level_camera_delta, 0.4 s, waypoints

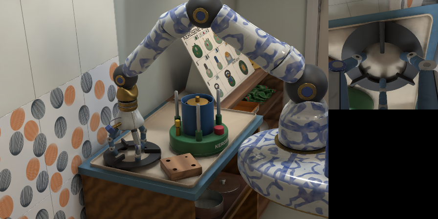R -145 782 1535, -1 100 1, -41 -1 91, 83, tips 0 -50 147, 44 24 147, -42 23 147. Base. Camera 1610, -2 39 92, 100 6 0

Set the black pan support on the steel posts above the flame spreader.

R502454499498501500559t500462493i531521492m461527489 B500499500
